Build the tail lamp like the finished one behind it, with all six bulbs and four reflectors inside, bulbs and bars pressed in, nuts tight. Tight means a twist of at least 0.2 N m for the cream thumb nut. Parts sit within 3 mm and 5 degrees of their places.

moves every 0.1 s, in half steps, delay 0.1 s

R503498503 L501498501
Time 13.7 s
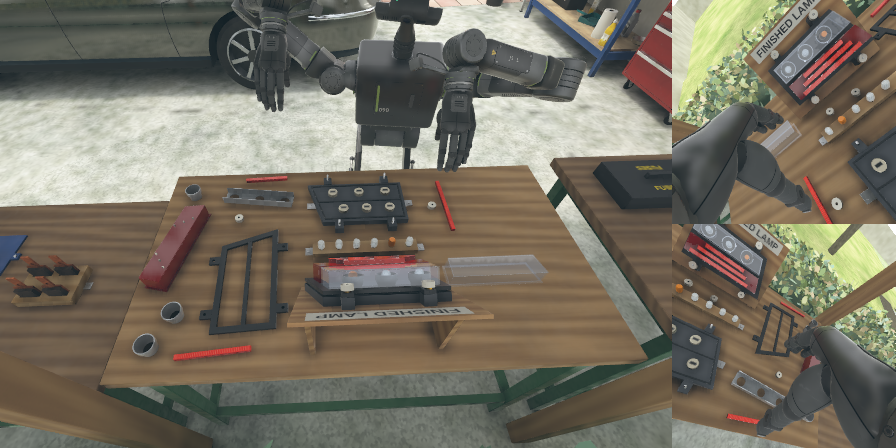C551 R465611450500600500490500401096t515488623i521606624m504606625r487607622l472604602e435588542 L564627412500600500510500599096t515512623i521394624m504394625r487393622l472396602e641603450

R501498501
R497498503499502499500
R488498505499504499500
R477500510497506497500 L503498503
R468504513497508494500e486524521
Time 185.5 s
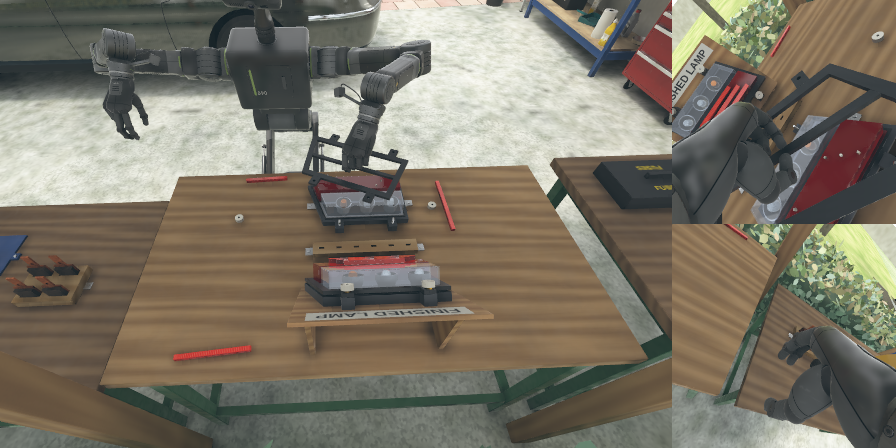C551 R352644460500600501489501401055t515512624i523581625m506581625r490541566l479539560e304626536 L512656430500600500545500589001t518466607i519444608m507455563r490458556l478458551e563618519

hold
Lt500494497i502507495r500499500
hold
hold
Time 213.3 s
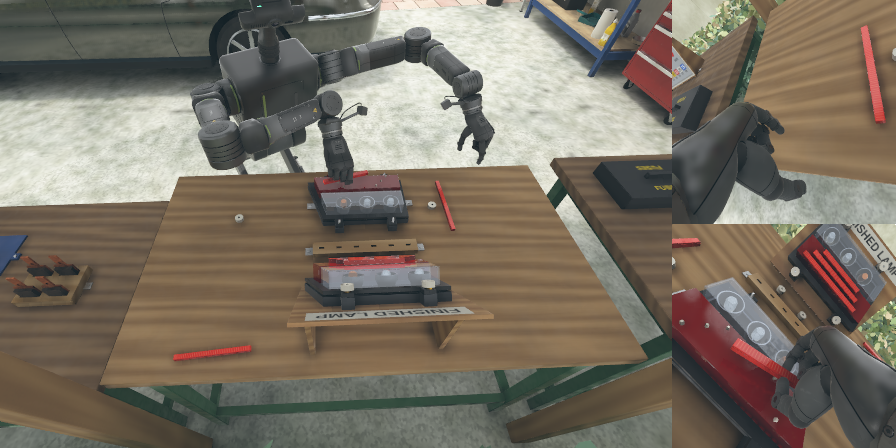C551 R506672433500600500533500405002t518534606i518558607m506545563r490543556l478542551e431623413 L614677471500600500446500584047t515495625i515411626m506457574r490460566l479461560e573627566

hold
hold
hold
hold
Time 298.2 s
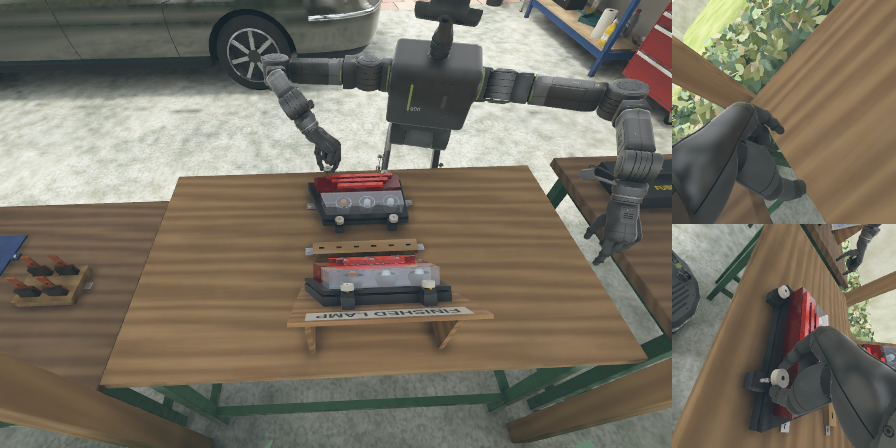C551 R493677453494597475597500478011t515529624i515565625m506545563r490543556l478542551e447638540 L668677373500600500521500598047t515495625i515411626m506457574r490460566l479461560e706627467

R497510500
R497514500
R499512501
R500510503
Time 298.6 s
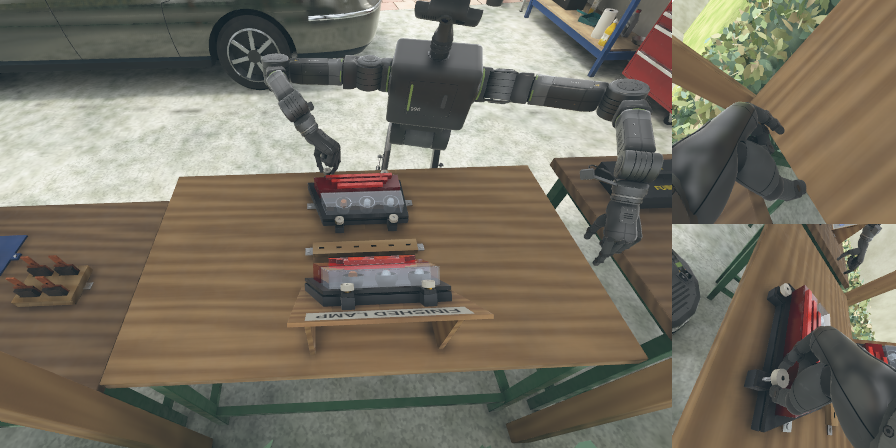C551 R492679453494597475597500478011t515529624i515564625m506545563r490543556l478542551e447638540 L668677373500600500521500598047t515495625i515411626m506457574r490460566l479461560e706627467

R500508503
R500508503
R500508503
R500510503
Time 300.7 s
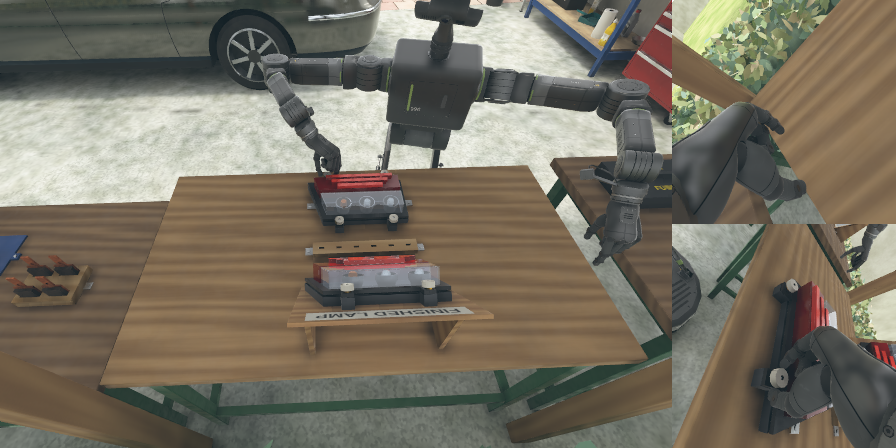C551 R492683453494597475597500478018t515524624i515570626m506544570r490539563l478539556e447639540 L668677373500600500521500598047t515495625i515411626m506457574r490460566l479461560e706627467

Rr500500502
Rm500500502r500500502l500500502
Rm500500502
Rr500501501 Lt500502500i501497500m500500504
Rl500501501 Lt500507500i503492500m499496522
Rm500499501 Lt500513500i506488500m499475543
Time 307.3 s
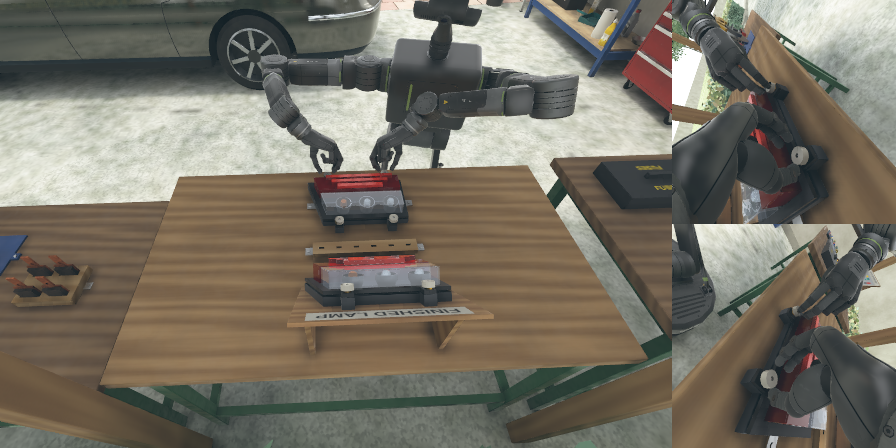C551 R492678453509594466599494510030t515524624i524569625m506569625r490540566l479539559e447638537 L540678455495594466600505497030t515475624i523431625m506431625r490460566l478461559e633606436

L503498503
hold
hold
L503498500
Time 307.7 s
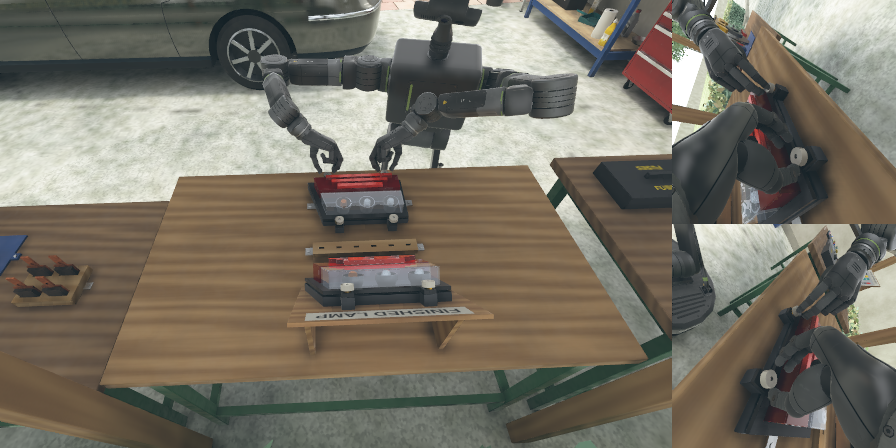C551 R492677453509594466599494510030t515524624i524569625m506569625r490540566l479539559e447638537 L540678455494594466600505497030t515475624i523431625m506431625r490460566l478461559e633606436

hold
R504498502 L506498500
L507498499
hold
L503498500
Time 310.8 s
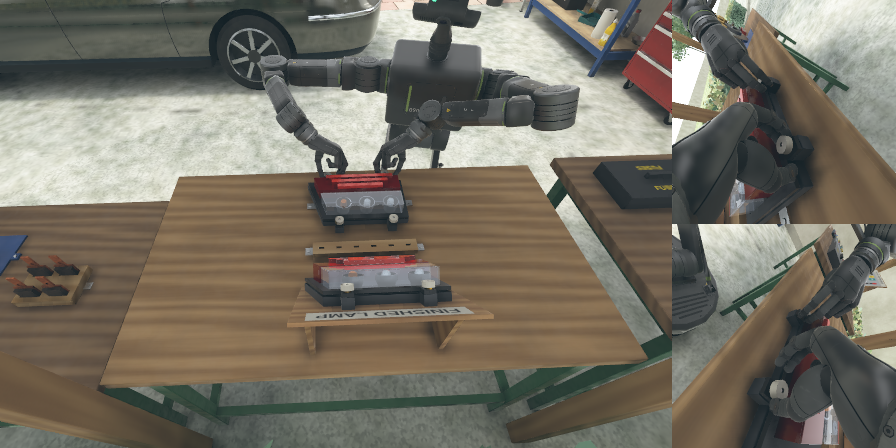C551 R495683458508594466599495511035t513519625i524569625m506569625r490540566l479539560e447639542 L543683458494594466600505497034t513475624i524429626m506423627r490460566l478461559e632611434

R449498471t502504499 L447498481i500501500m500506499e454498506
R477502454t499500500 L468502459i500498501m500501500
R497500443 L491500449
R505502444m499489498 L503502441
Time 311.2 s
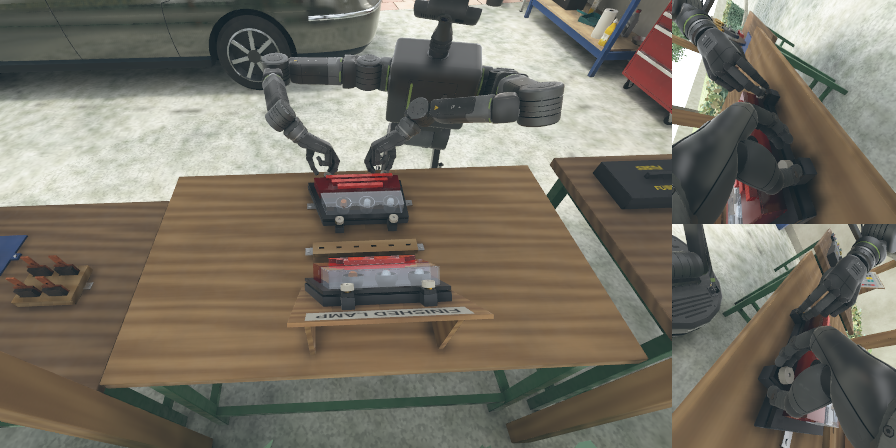C551 R488683454509594467599495512033t516526624i524570625m507578627r490540566l479539560e447638536 L535683457494594466600505497033t522479625i524432625m506432625r490460566l478461559e628611435

R533502462t499499501m499489498 L532504449t493495500i500499500m500499500
R559504490i497492499 L559504476t492488499
R554500527i498494499m500500501 L557500518t496494500
R528496545i500499500m500502501 L536500540t495500500e511498501
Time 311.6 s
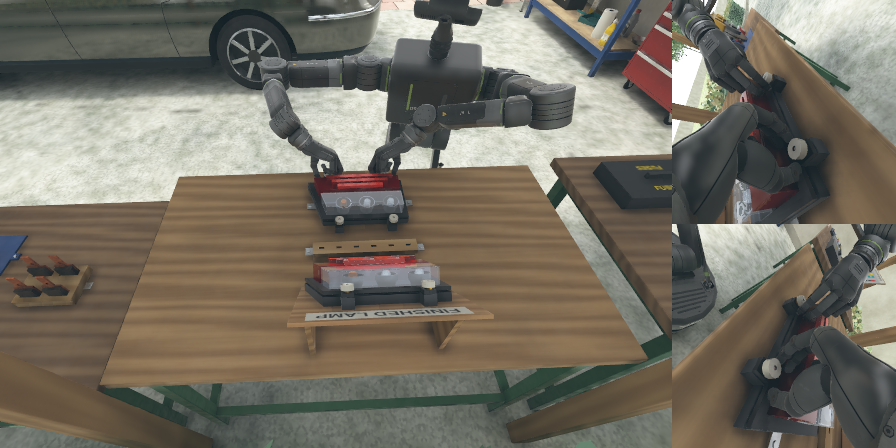C551 R495683448508594467599495511029t515524625i523569625m506567625r490540566l479539560e447638533 L542683449494594466600505497027t516473624i524430626m507431625r490460566l478461559e638611434

R504496555 L516500559t498501500
R494496559t506505499 L505498565t501502500i501510498
R470494541t510510499i500501500 L475498550t502503500i500514498
R446494506t509512498 L448500520m501510498
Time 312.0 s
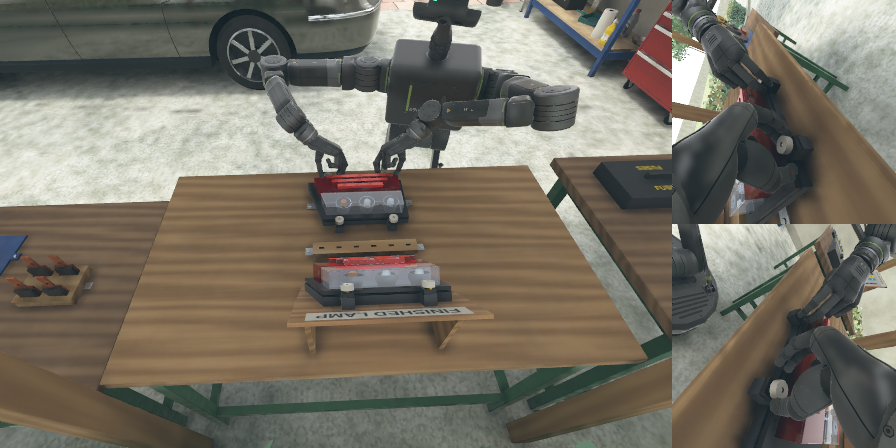C551 R495683458508594466599495511035t513519625i524569625m506569626r490540566l479539560e447639542 L543683458494594466600506497033t514474624i524430625m506423627r490460566l478461559e632611434

R449498471t502504499 L447500483i500501500
R475502455t499500500 L471500459i500498501m500501500e489500502
R496500445t498498501m500496499 L493498447e514492501
R500502441t498498501m499490498e500492446 L497500440t495497500
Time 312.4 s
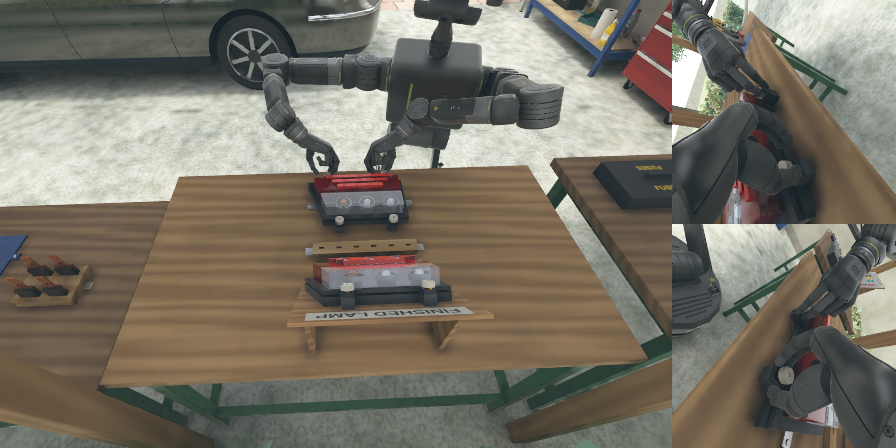C551 R488682454509594466599495512033t516526624i524571625m507578627r490540566l479539560e447639537 L536683457494594467600505497032t523479624i524432625m507432625r490460566l478461559e628611435

R496502455m500489497e500494467 L497504449t493495500
Ri498491499 Lt492488500
Ri498490499m500499500 L499502496t494490499
Ri499490499m499501501 Lt492488499
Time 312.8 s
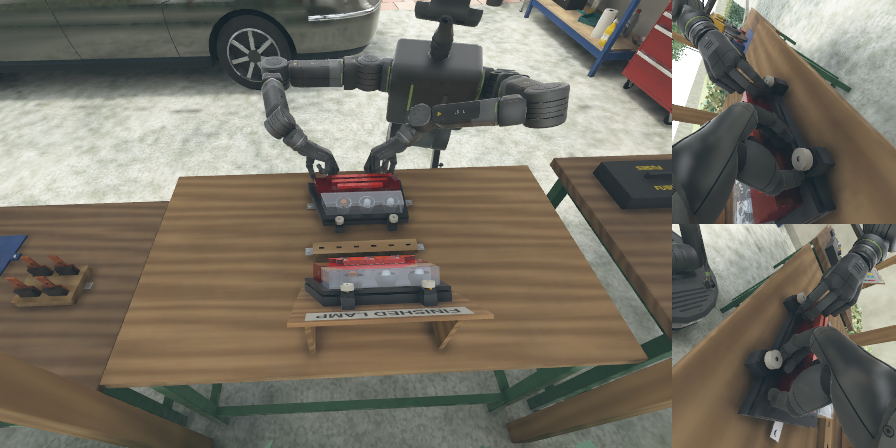C551 R488683447509594467599495512032t515524625i524575626m507568625r490540566l479539560e447638532 L535683450495594466600505497036t519482625i524431626m506431625r490460566l478461559e629610434

Ri499489499 Lt491487498
Ri500488498m499501500 Lt496493499
Ri500487498 Lt502502500
R500498500i500486498 L504496502t504505500
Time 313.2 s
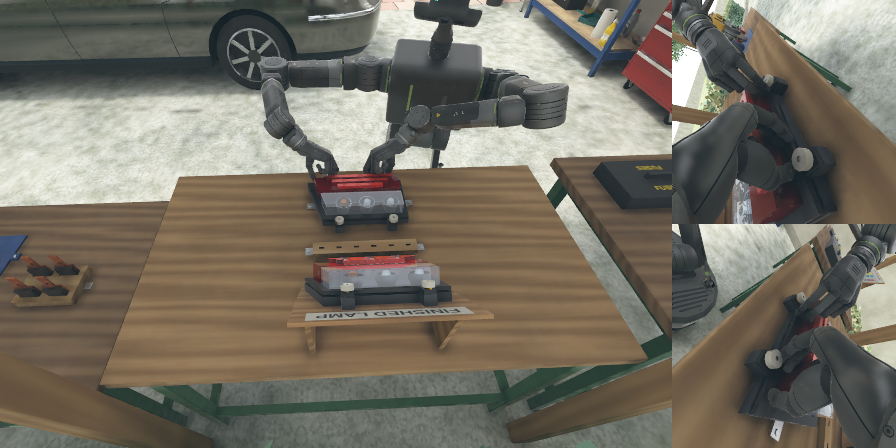C551 R488683447509594467599495511032t515524625i523574626m507568625r490540566l479539560e447638532 L535684449494594466600505497024t511470624i523431626m506431625r490460566l478461559e629611434

R527500506i500486497m499502501 L531498504
R557500513i500486497 L563500507t503504501
R558500528i500489497 L566500519t502503501
R535496541i500499500 L539500534
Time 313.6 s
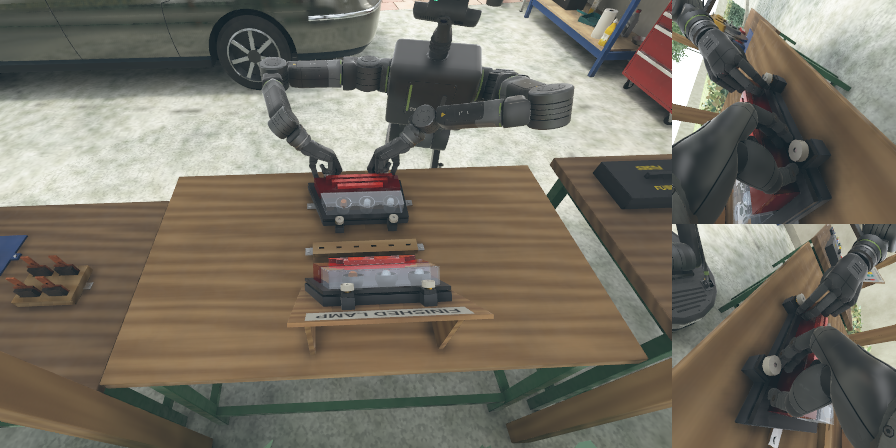C551 R495683448508594466599495511026t515524625i523561624m506570626r490540566l479539560e447638533 L542684450494594466600505497028t514474624i524431626m506431625r490460566l478461559e638611434

R509496551i501507502m501499500 L516500553t502503500i500504499
R500496559t505505499i501509502 L505500565i501510498
R475496544t510509499i501508501 L482500552t500500499i500514498e449494506
R447494516t510513499 L451500529t499499500i500511498m501509498
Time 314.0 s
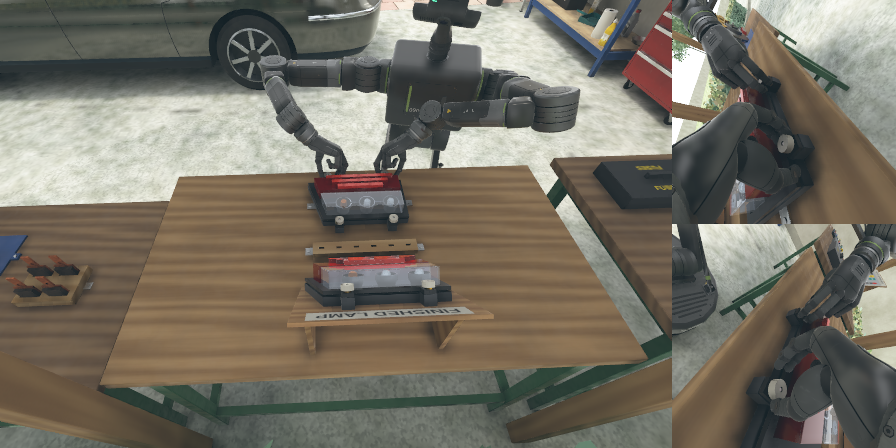C551 R495684457508594466599496511036t511517625i524567625m506569626r490540566l479539560e447639542 L543683457494594466600506497037t516477624i524429626m506422627r490460566l478461559e633611434

R446498479t503506499 L445500490i500502500m500508498
R472502458t499500500 L464502463i500498500m500502499
R496500445 L490500447i500497501m500499500
R503500438m498491498 L500500438t496497500
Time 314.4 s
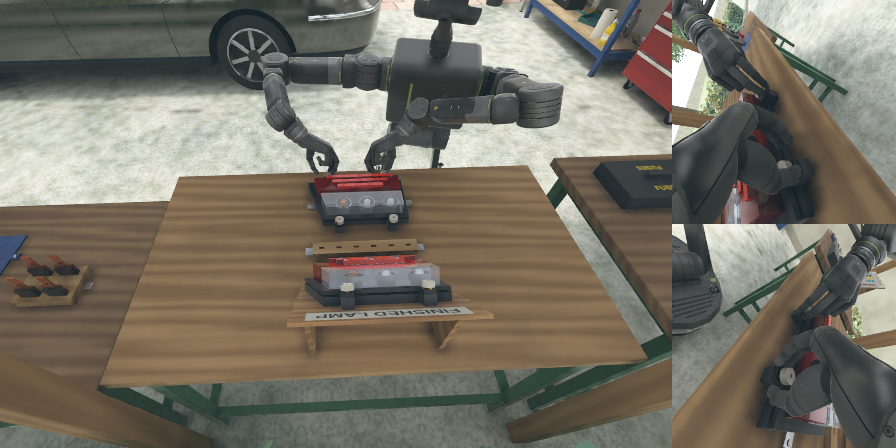C551 R488683455509594466599495512033t516526624i524569625m508578627r490540566l479539560e447638537 L535683457494594466600505497032t521479625i524432625m506432625r490460566l478461559e628611435

R526502457m498489497 L527504446t493497500
R556504484i497492499m499492497 L559508460t487496500e568502495
R556500517i498492499m500499500 L558506504t489492499e552500498
R535496541i499498500m500502501 L541502533
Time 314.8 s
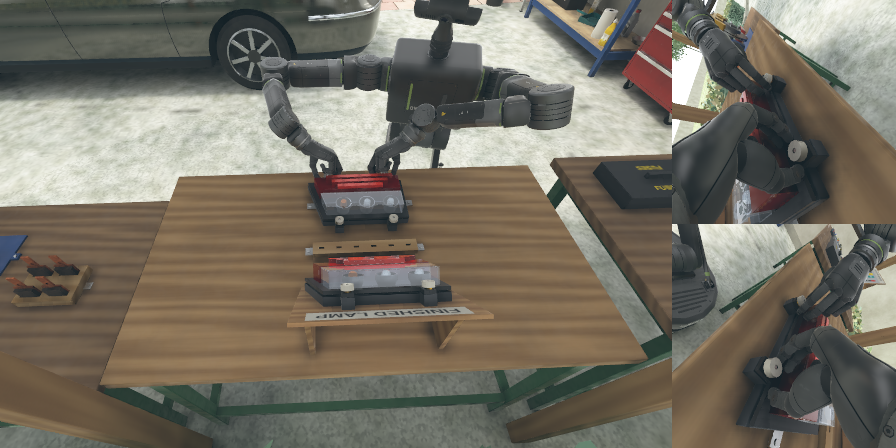C551 R495684448508594466599495511029t515524624i524570625m506567624r490540566l479539560e447639532 L542683450494594466600505497026t519472624i524431626m506431625r490460566l478461559e637611434

R509496554 L519502553t494503501
R500498562i500502500 L508500566t499503500
R474496545t510508500 L482500552t502502500i500513498
R448494515t510512500 L452500527t503501500i499511498m501509498
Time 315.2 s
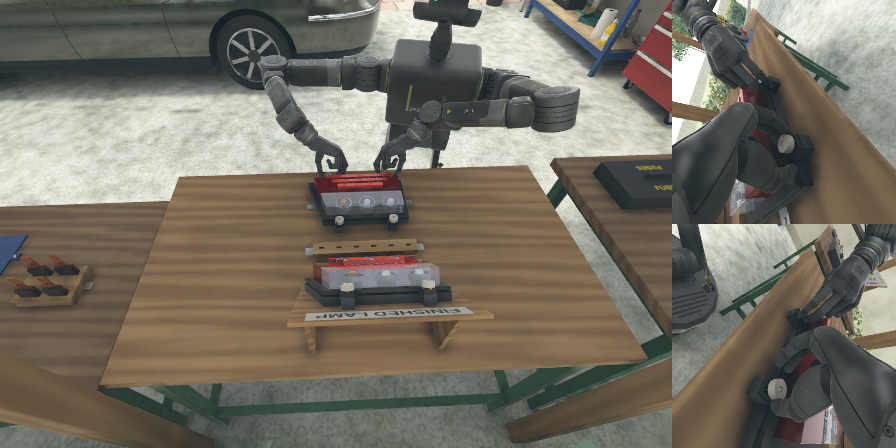C551 R495684457508594466599496511037t511517625i523569625m506569625r490540566l479539560e447639542 L543684457494594466600506497035t512475624i524428626m506422627r490460566l478461559e633612433

R446496476t503506500 L445500490i500502499m500508498e450496505
R471500456t499501500 L465500464i500498500m500502499
R494500446t498499500 L490500450
R503502441t498498500m499490499 L499502439m500499501
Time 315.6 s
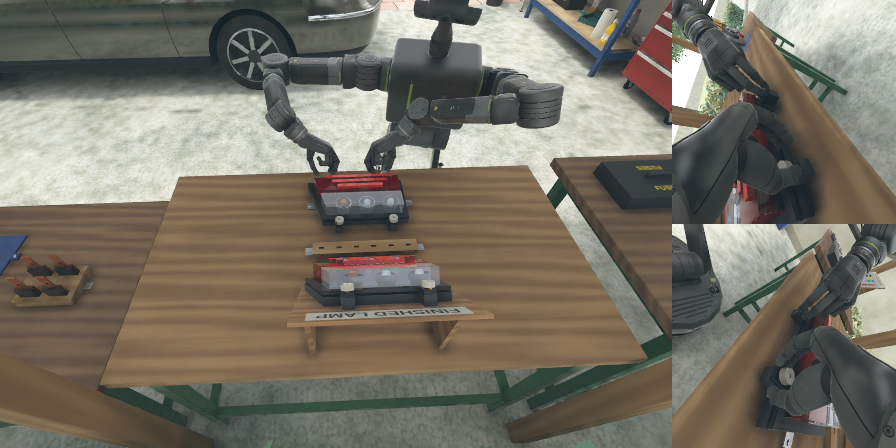C551 R488683454509594466599495512033t516526624i523570625m507578627r490540566l479539560e447639537 L536683457494594466600505497032t521479625i524432625m506432625r490460566l478461559e628611435

R526502457m499488498e500494462 L527506446t493497500m500499501
R556504484i499491500m500493498e501492480 L559510460t486495500
R557500515i499492500m500500499 L559506500t487491499
R533498543i500498500 L541502530t490499500
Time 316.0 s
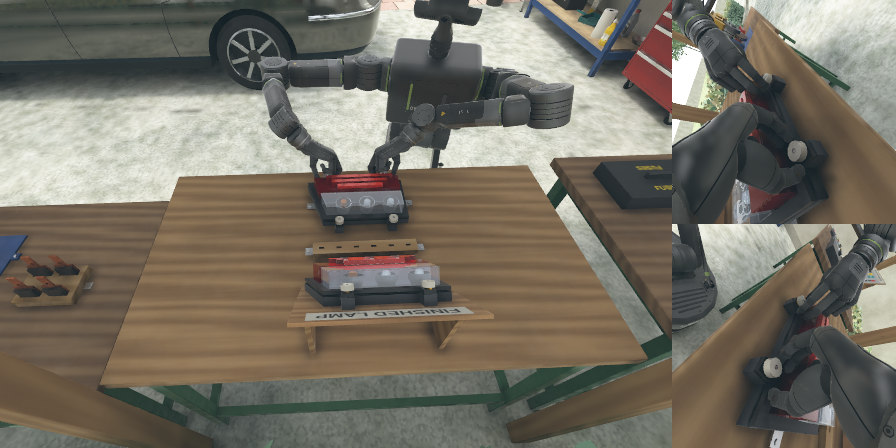C551 R495684448508594467599495511029t514524624i524569625m506566625r490540566l479539560e447638532 L541684450494594466600505497026t519472623i523431625m506431626r490460566l478461559e637611434

R507498556i500501500m500503501 L520502552t492503501i500502500
R499496561t505504500 L510500567t496503501i501508500
R475494544t510509499 L483500553t502503501i501513499e452496503
R447496513t509512499 L451500529t504502500i500512498m501508497e430498507
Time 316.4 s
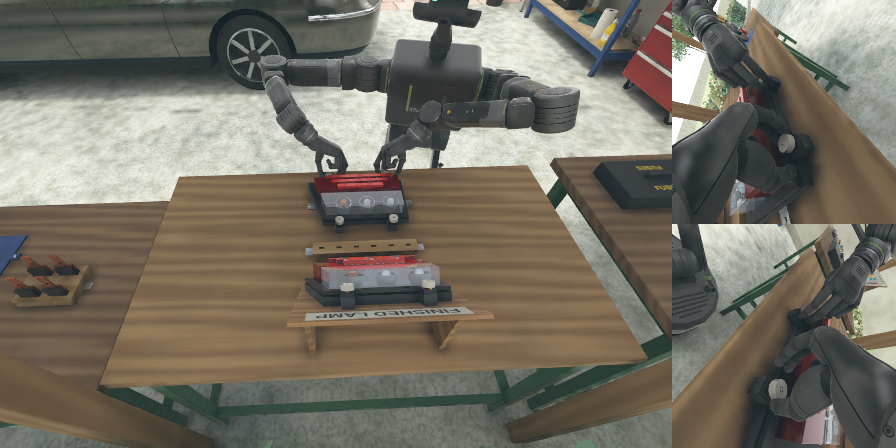C551 R495684457508594466599496511037t512517625i524569626m506569625r490540566l479539560e447639542 L543684457494594466600506497034t510474624i524428626m505422627r490460566l478461559e633612433

R446498479t503505499 L445500490t505501500i500502499m501508497e450496505
R471502459t499500500 L465500464i500498500m500502499e484502501
R494498446 L491498449m500500501
R503500438m499490498 L499500439m500499501
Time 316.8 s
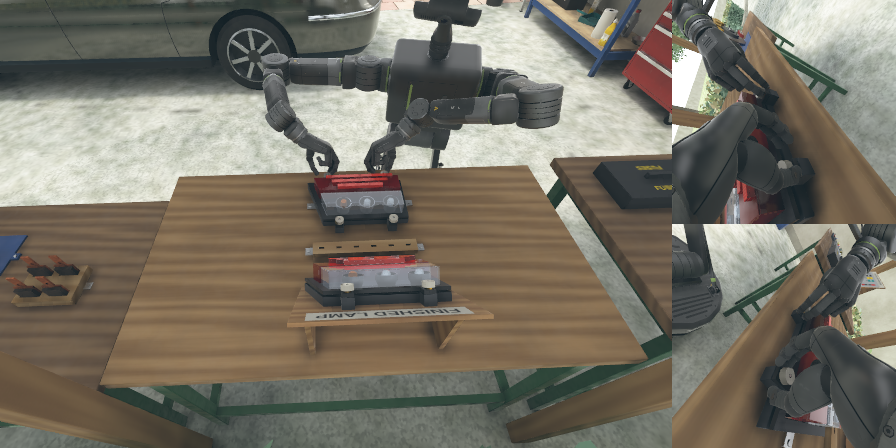C551 R488683454509594466599495512034t516526624i524570626m507579627r490540566l479539560e447639537 L536683457494594466600505497033t522480625i524432625m506432624r490460566l478461559e628612434

R526502457m499488497 L512504445t490494499i500499500
R556504484i498491499m500492498 L530508459499498501500t485493500
R557502518i498492499m500499500 L528502501504482502500t488489498
R534498540i500498499m500502500 L517498528507460502500t489493499e477506499
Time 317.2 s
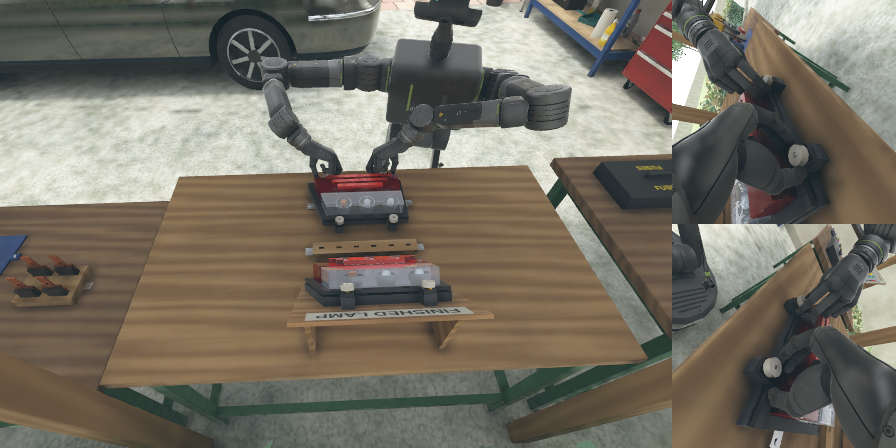C551 R495684448508594466599495511029t515524624i524569626m506567625r490540566l479539560e447639532 L538684450495594467600505498029t524475624i524431625m507431625r490460566l478461559e633613433

R509498551m500503501 L506496530511444503500t487497499e452502503
R500498559i501502500 L502494520513442505500t494500500e452500506
R475496544t509509500 L502496509510460502500t500502500
R446494512t510513500 L503494506504482502500t503503501
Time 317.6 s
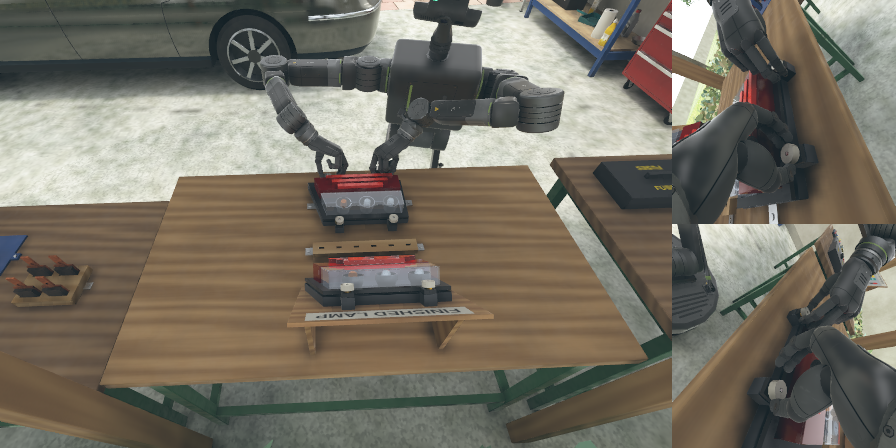C551 R496684457508594466599496511037t511517625i524569625m506569626r490540566l479539560e447639542 L539684454504597475594505534027t509473624i524431625m507431625r490460566l478461559e625613434

R446498479t503506500 Lt504502501
R474500459t499501500 Lt503502501
R495500447t498498500 Lt503501500
R500500441t498498500m498490498
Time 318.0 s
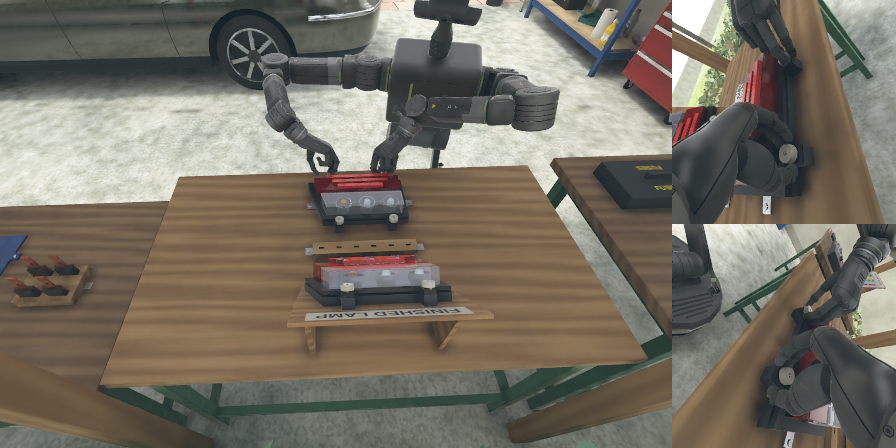C551 R488683454509594467599495512033t516526625i524570625m507579627r490540566l479539560e447639537 L540684455504597476592505538030t513475625i524431625m507431625r490460566l478461559e624613434

R498500453i498496500m499488497
Ri497489499
Ri497486499m500499500
Ri498488498m500501501
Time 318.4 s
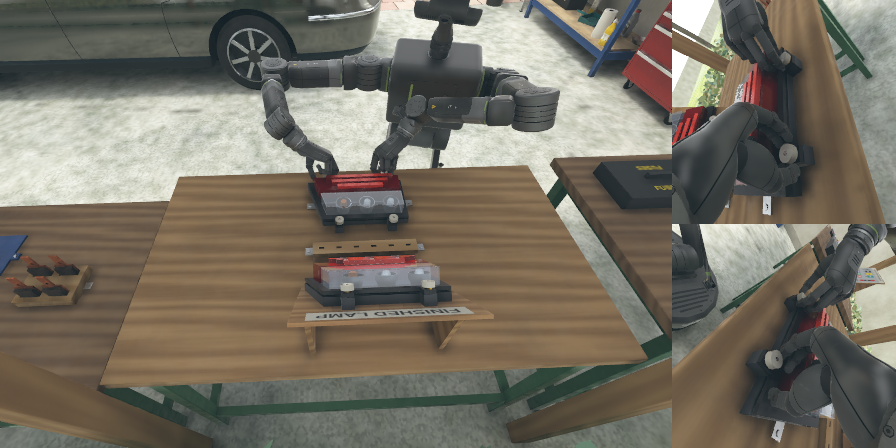C551 R488683447509594467599495512032t515525624i524576626m506568625r490540566l479539560e447639532 L540684454504597476592505538030t515476624i524431625m507431625r490460566l478461559e624613434

Ri498487498m500502501
Ri499486497
Ri499486497
Ri500486497m500503501
Ri500485497m499503501
Ri500484497
Rt500499500i499484496m499503501
Ri499483496m499504501
Ri499482495
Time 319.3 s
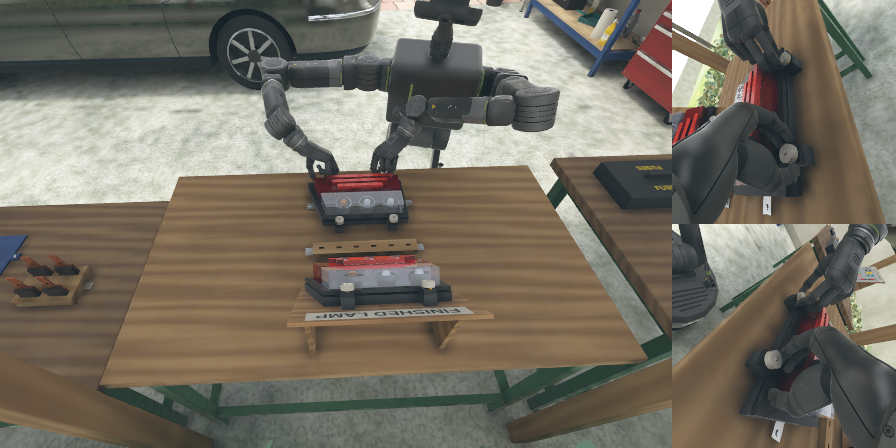C551 R489683447508594467599495511031t515524624i523573626m507568625r490540566l479539560e447639532 L540684454504597476592505538030t515476624i524431625m507431625r490460566l478461559e624613434

R508498500
R541500509i499481495m499504502
R560500518
R548498535t502502500m499503501 L501498501
R522498548i500502501m500499499
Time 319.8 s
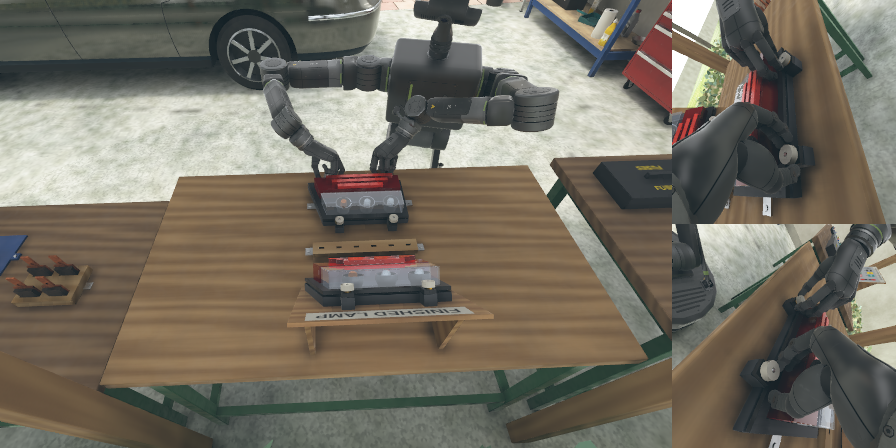C551 R496684449508594466599496511026t513523624i522555621m506572627r490540566l479539560e447639533 L539684454504597476592505538030t515476624i524431625m507431625r490460566l478461559e624613434

R504498555i501511504m501498499
R489498553t509507499i501513504
R457496533t513511499i501510502
R443496500t512513499m500499500
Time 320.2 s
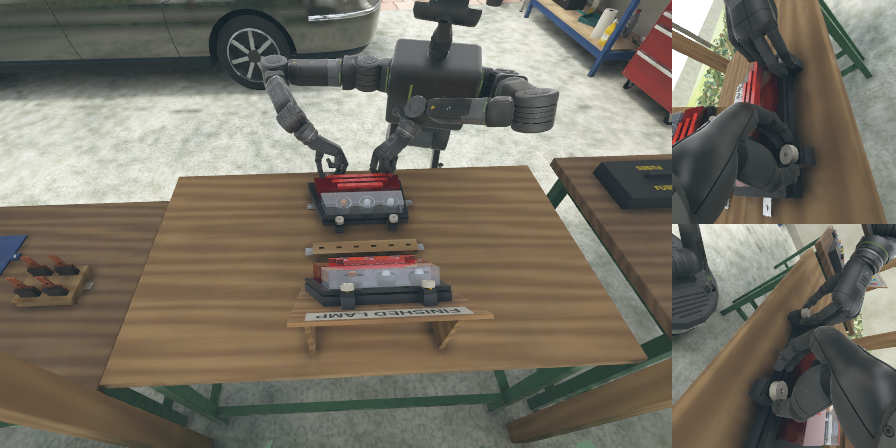C551 R495684458508594466599496512033t513520625i523566625m506570626r490540566l479539560e447639542 L539684454504597476592505538030t515476624i524431625m507431625r490460566l478461559e624613434

R458498468t502503500i500502500
R487500453t498499501e496494455 L502500496
R498500442m499493498
R507498442t497498500m498488497
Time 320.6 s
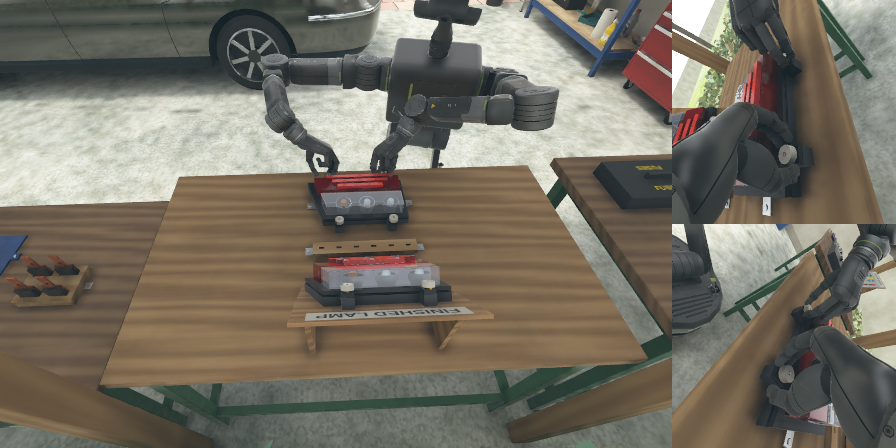C551 R488684454509594467599495513034t517526624i524570625m508580627r490540566l479539560e447638536 L540684455504597475592505538030t515476624i524431625m507431625r490460566l478461559e624613434

R523498457t499499500i498498500m498486497
R532500476499500501500i494494500m498487497
R522502515507482502500i496491499m499497499
R507498537511468503500i499497500m500503501
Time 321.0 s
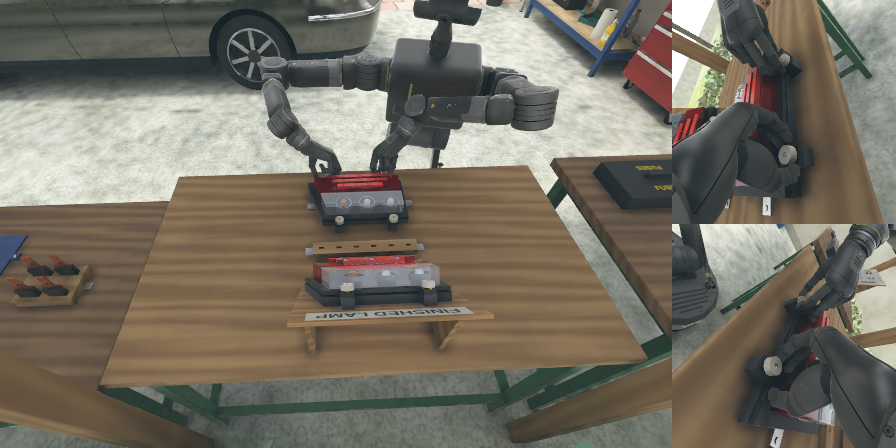C551 R492684448509594468599495514028t514524624i524570625m505565624r490540566l479539560e447638531 L540684454504597476592505538030t515476624i524431625m507431625r490460566l478461559e624613434

R500496530514460503500i501500500m501504501
R502494511513464505500i501501500m501503501
R503496500508478503500
hold
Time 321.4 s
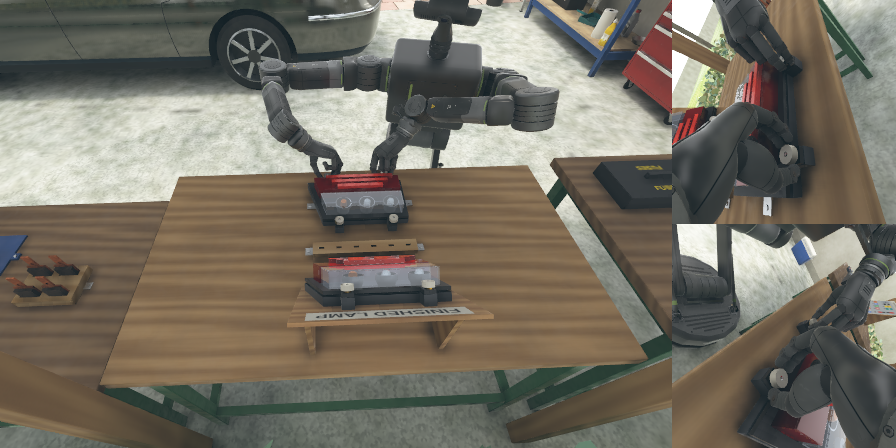C551 R492683453514597479593495538029t515524625i524569625m506569625r490540566l479539560e448638524 L539684454504597476592505538030t515476624i524431625m507431625r490460566l478461559e624613434

hold
hold
hold
Rt500502500i500499500m500499500 Lt500499500i500501500m500502500
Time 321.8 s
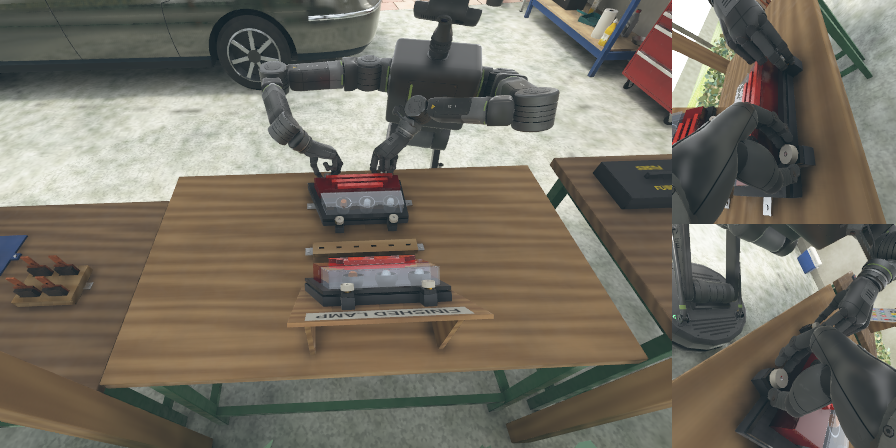C551 R492683453514597480592495539030t515524625i524569625m506569625r490540566l479539560e448638524 L540684454504597476592505538030t515476624i524431625m507431625r490460566l478461559e624613434

Rt500506500i500495500m500495500 Lt500495500i500504500m500505500
Lm500505500
Rt500505500i500495500m500495500 Lt500496500i500504500m500505500
Rt500500499i500495500m500495500 Lt500501500i500504500m500505500
